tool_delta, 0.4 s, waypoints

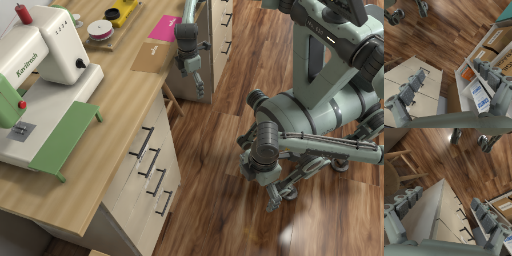R -63 839 817, 0 100 0, 45 0 -90, 116. L 118 803 378, 0 100 0, 45 0 -89, 116. Camera 1577, -6 80 60, 100 8 0

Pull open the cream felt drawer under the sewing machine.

L489483517508497495460
